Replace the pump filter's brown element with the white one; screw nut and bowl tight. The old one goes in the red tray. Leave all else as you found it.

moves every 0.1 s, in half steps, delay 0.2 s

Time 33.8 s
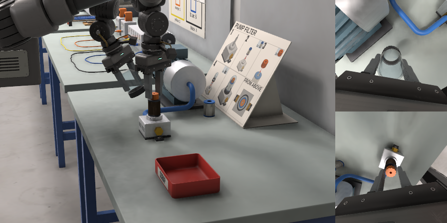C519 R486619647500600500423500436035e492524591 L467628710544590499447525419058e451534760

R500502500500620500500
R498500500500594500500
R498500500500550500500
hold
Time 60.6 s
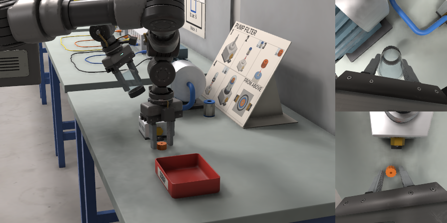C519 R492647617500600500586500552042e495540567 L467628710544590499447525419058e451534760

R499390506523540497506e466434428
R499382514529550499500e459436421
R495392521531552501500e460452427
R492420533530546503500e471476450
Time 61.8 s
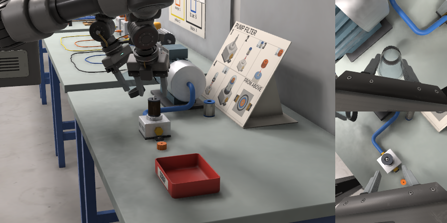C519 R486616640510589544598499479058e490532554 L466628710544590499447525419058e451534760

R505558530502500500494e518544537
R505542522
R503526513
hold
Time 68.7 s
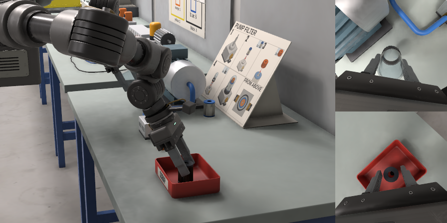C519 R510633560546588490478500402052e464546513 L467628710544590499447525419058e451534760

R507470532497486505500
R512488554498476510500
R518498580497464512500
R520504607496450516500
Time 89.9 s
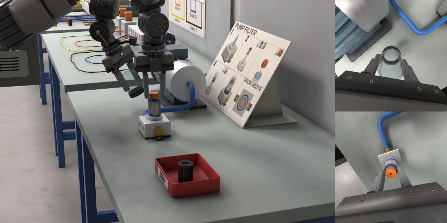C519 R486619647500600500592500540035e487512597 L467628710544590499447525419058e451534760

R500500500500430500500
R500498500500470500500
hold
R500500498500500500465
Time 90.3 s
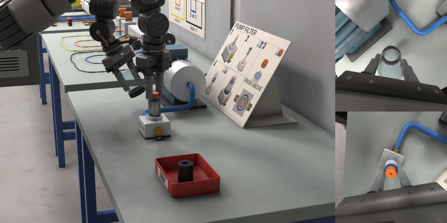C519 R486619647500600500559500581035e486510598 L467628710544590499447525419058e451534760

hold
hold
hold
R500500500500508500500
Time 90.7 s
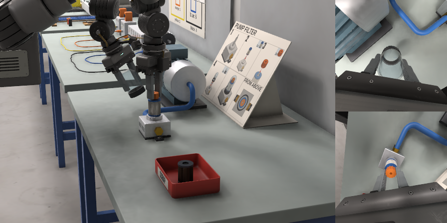C519 R487619647500600500559500581026e486510598 L467628710544590499447525419058e451534760

R500500500500548500500
R500500500500590500500
R500500502500612500500e508512494
R500500502500618500500
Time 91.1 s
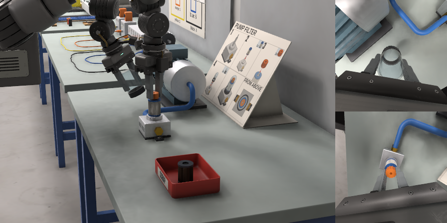C519 R486619647500600500581500559026e487512597 L467628710544590499447525419058e451534760

R500500502500618500500
R500500502500618500500
R500500502500618500500e505512495
R501500502500620500500
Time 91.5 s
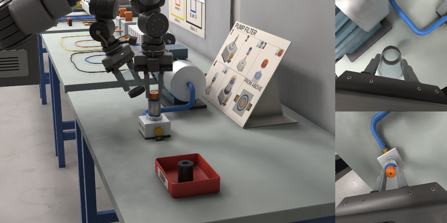C519 R486619647500600500598500481026e488515595 L467628710544590499447525419058e451534760

R502500500500618500500
R502500500500616500500
R502500500500618500500e505512495
R502500500500620500500
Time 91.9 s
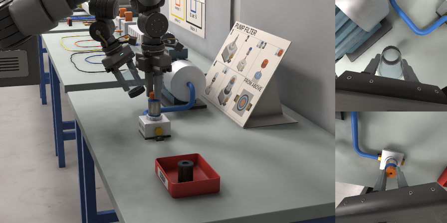C519 R486619647500600500551500414026e490518594 L466628710544590499447525419058e451534760

R502500500500618502500
R502500500500616502500e505514495
R502500500500618500500
R502500499500620500500
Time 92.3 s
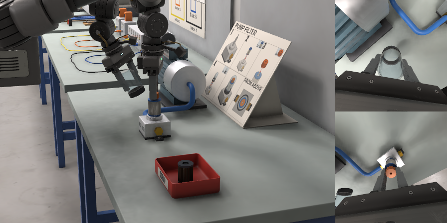C519 R486619647500600500471500404026e491521592 L466628710544590499447525419058e451534760

R502500499500618500500
R502500499500618500500e505512497
R502500499500618502500
R500500498500618502500
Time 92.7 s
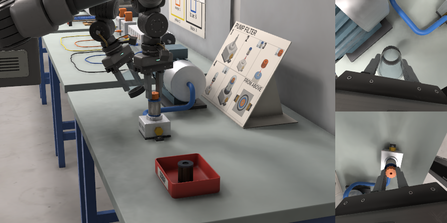C519 R486620647500600501409500457026e492524591 L466628710544590499447525419058e451534760

R500500498500618502500e503512497
R500500498500618502500
R500500498500620502500
R500500498500612502500
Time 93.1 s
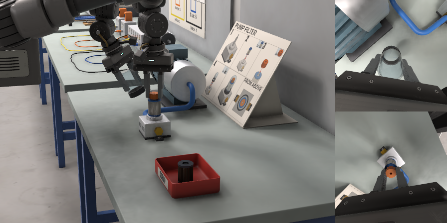C519 R486620647500600500408500538026e493526591 L467628710544590499447525419058e451534760

R500500498500570502500
hold
R499500498500504500500
hold
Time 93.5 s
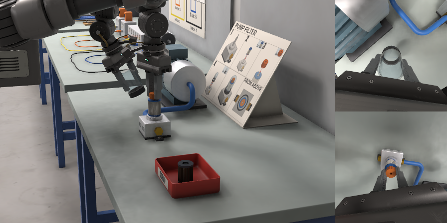C519 R487620647500600500440500580026e494529590 L467628710544590499447525419058e451534760

hold
hold
R499500498500500500510
hold
hold
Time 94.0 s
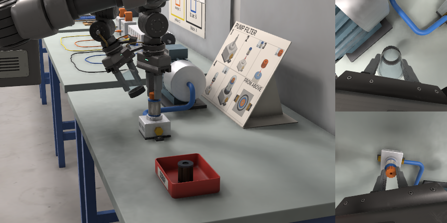C519 R487620647500600500440500580028e494529590 L467628710544590499447525419058e451534760

hold
R500500502500474500500e498490501
R500500502500430500500
R500498502500396500500
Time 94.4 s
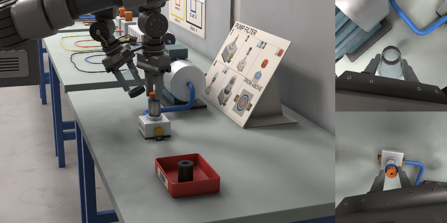C519 R486620647500600500431500572036e494529590 L467628710544590499447525419058e451534760

R500498500500382500500e495484503
R500500500500382500500
R498500500500382500500
R500500500500382500500e495484505
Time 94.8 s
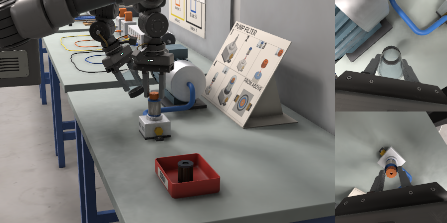C519 R487620647500600500400500510036e493526591 L467628710544590499447525419058e451534760

R500498500500382500500
R500500500500382500500
R500500500500384500500e495484505
R500500500500382500500
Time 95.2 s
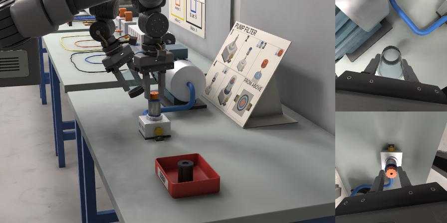C519 R486620647500600500426500433036e492523592 L467628710544590499447525419058e451534760

R500498500500382500500
R498500500500380500500e493482504
R500500498500384500500
R500500500500382500500
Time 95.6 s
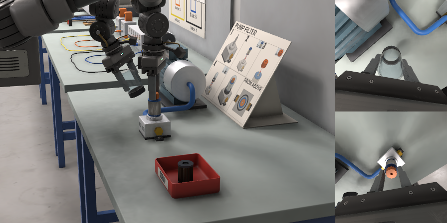C519 R486620647500600500500500400036e491520593 L467628710544590499447525419058e451534760

R500498500502382500500
R500498500502384500500e493482504
R500500498500384500500
R500500502500382500500
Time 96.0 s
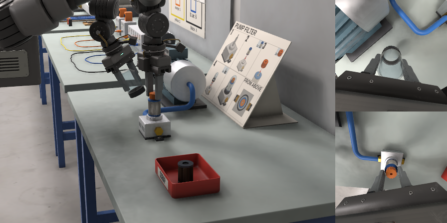C519 R487620647499600500574500432036e489517594 L467628710544590499447525419058e451534760

R500500502502382500500e492484508
R500498500502382500500
R500500498500382500500
R500500500500382500500
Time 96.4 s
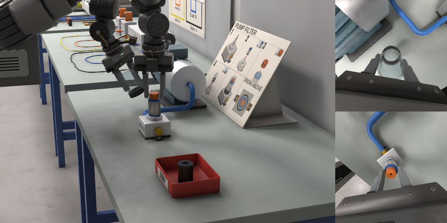C519 R487620647500600500600500510036e488513596 L467628710544590499447525419058e451534760

R500498500500382500500e489484510
R500498500500406500500
R500500500500452500500
R500500500
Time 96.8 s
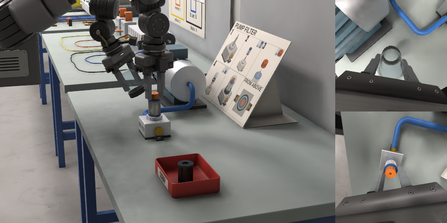C519 R487620647500600500560501580036e486511598 L467628710544590499447525419058e451534760

hold
R500500500502500500464
hold
hold
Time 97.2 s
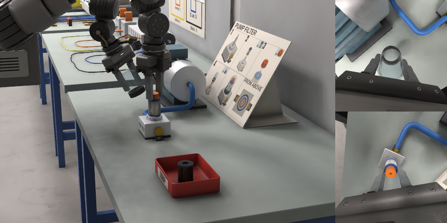C519 R487620647500600500559500581036e486511598 L467628710544590499447525419058e451534760

hold
hold
hold
R501500502500526500500
R501500502500570500500
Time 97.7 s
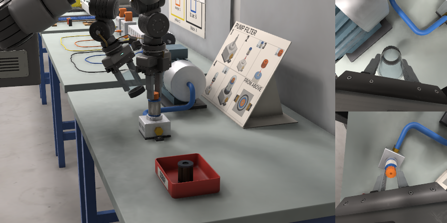C519 R486620647499600500559500581026e486511598 L467628710544590499447525419058e451534760

R501500502500604500500e505510495
R501500502498618500500
R501500502498620500500
R501500502500618500500
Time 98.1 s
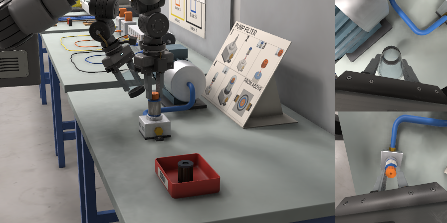C519 R486620647500600500591500541026e487513597 L466628709544590499447525419058e451534760

R501500502500618500500e508512494
R501500502500618500500
R501500502500622500500
R501500502500620500500
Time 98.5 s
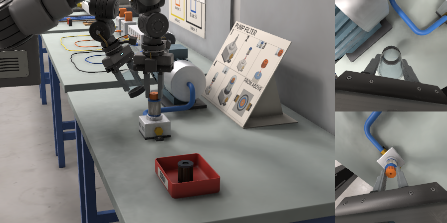C519 R486620647500600500587500451026e489516595 L466628710544590499447525419058e451534760

R503500503500620500500e505514495
R504500501500620500500
R504500501500620500500
R504500501500620500500e505514495
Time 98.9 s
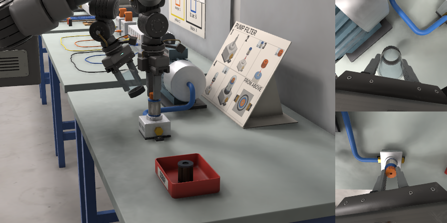C519 R486620647500600500533500406026e490519593 L466628710544590499447525419058e451534760

R504500501500620500500
R504500501500620500500
R504500501500620500500e505512495
R502500500500620500500
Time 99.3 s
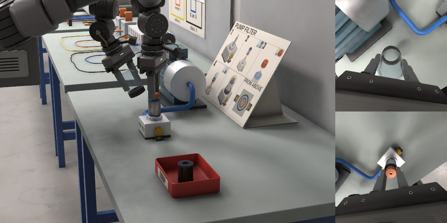C519 R486620647500600500452500412026e492522592 L466628710544590499447525419058e451534760

R502500499500618500500
R502500499500618502500
R502500499500620502500e505514495
R502500499500620500500
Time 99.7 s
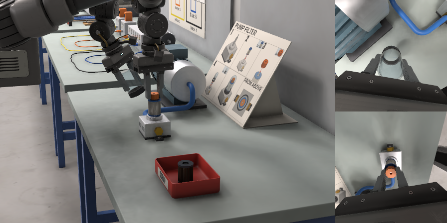C519 R486620647500600500403500476026e493525591 L467628710544590499447525419058e451534760

R502500499500620500500
R502500500500618500500e505516495
R502500500500594500500
R500500500500550500500
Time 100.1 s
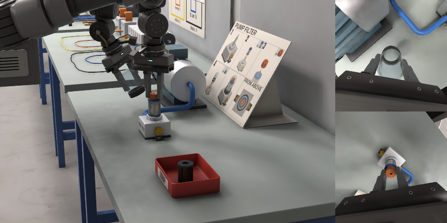C519 R486620647500600500424500565026e494528591 L467628710544590499447525419058e451534760

hold
hold
hold
R500500500500500500510
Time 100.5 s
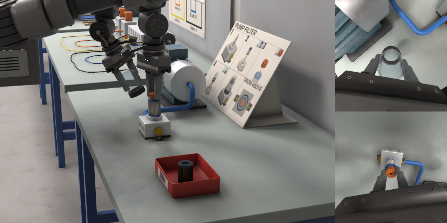C519 R486620647500600500440500580026e494529590 L467628710544590499447525419058e451534760

R500500500500500500509
hold
hold
hold
hold
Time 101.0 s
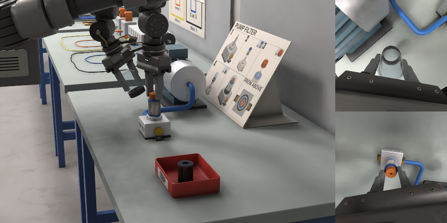C519 R487620647500600500440500580035e494529590 L467628710544590499447525419058e451534760

R500500500500474500500
R500500500500430500500e496486501
R500498500500396500500
R500498498500384500500
R500498500500382500500
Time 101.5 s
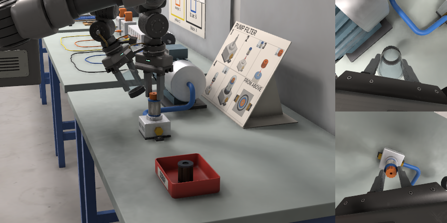C519 R487620647500600500413500549035e493527591 L467628710544590499447525419058e451534760

R500500500500382500500e495484505
R498500500500382500500
R498500500500382500500
R500500500500382500500e495484505
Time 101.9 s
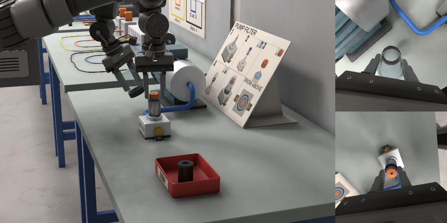C519 R487620647500600500409500459035e492524592 L467628710544590499447525419058e451534760

R500500500500384500500
R500498500500384500500
R500500500500382500500e495482505
R500500500500382500500
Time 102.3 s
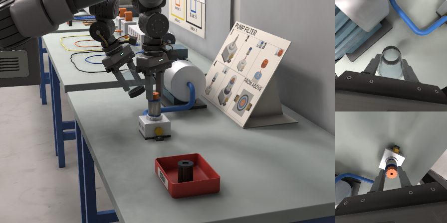C519 R487620647500600500469500405035e491522593 L467628710544590499447525419058e451534760

R500500500500382500500
R498500500502382500500e493484504
R500498498502382500500
R500498498500382500500
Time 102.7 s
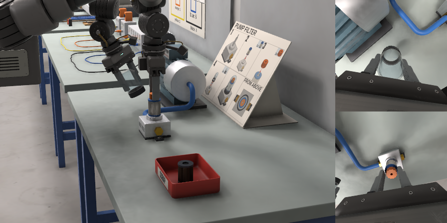C519 R487620647499600500550500413035e490518594 L467628710544590499447525419058e451534760

R500498500500384498500
R500500500500382500500e492484508
R500500500500382500500
R500500502502382500500
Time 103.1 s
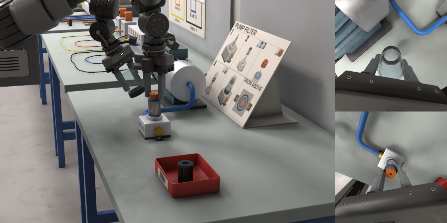C519 R487620647500600500595500468035e489515595 L467628710544590499447525419058e451534760

R498500500502382500500e492486508
R500500500500382500500
R500498500500382500500
R500500500500380500500e498498500
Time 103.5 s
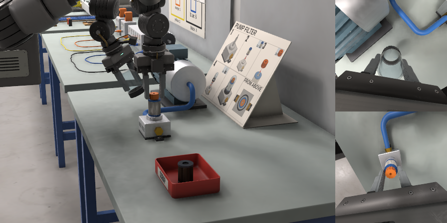C519 R487620647500600500587500549035e487512597 L467628710544590499447525419058e451534760

R500500500500382500500
R500500498500408500500
R500498500500452500500
R498500500
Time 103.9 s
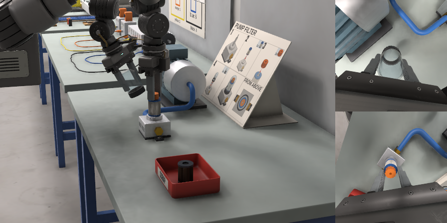C519 R487620647500600500527500596035e486511598 L467628710544590499447525419058e451534760

hold
R500500500500502500465
hold
hold
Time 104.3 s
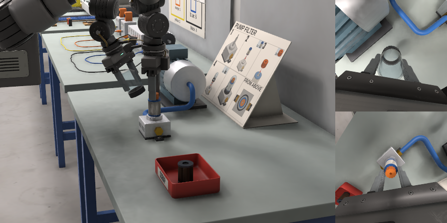C519 R487620647500600500521500598035e486511598 L467628710544590499447525419058e451534760

hold
hold
hold
R500500502500524500500
R500500502500568500500
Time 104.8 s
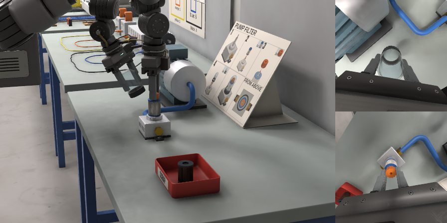C519 R487620647500600500522500598026e486511598 L467628710544590499447525419058e451534760

R500500502500604500500
R500500502500618500500
R500500502500620500500
R500500502500620500500
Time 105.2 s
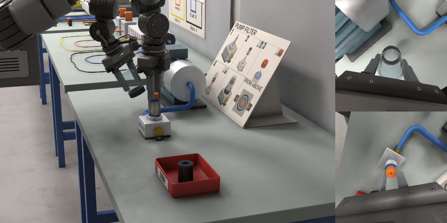C519 R487620647500600500566500575026e488514596 L467628710544590499447525419058e451534760

R501500502500618500500e508512494
R501500502500620500500
R501500502500620500500
R501500502500620500500
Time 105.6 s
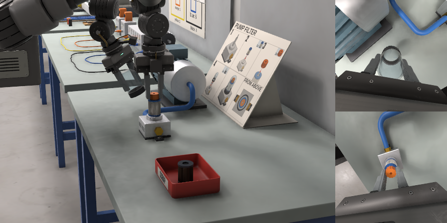C519 R486620647500600500600500491026e490517594 L466628710544590499447525419058e451534760

R503500503500620500500e505514497
R503500503500618500500
R503500503500618500500
R503500503500618500500e505514497
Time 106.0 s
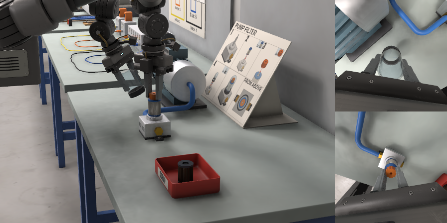C519 R486620647500600500568501427026e491520593 L466628710544590499447525419058e451534760

R504500501498620500500
R504500501498620500500
R504500501500620500500e505516497
R504500501500620500500
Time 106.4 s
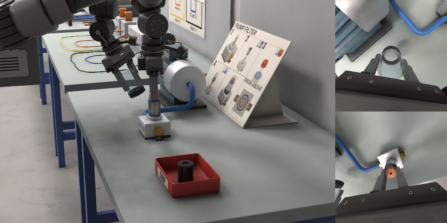C519 R486620647500600500492500400026e492524592 L466628710544590499447525419058e451534760

R504500499500618500500
R504500499500620500500e503512497
R504500499500620502500
R502500499500618502500e502508499
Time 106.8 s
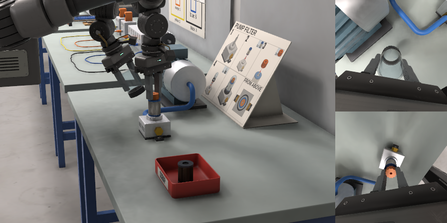C519 R486620647500600501421500439026e493527591 L466628710544590499447525419058e451534760

R502500499500620502500e497492503
R502500499500620502500
R502500499500618502500e500502498
R500500498500618502500
